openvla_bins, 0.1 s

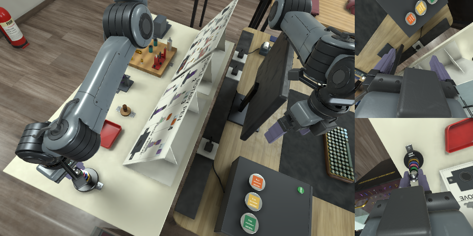R -299 155 580, -11 50 86, 51 -71 48, 24. L 286 38 516, -11 50 86, -95 19 -23, 94. Base. Camera 1610, 11 -50 -86

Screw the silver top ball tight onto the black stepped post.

128 128 128 128 128 128 105 128 128 128 128 128 128 255 128 128 128
